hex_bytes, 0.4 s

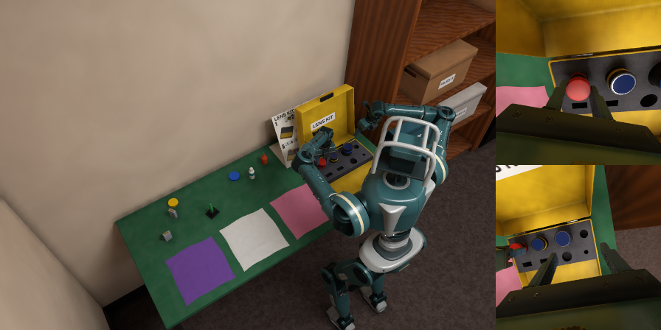R 483 1559 1494, -16 95 25, 85 0 53, 80. L 275 1684 1406, -2 100 -2, 98 2 21, 42. Base. Camera 1764, -5 77 64, 100 7 0

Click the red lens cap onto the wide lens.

80080080080080080045B80D805880800800800B3F800800800
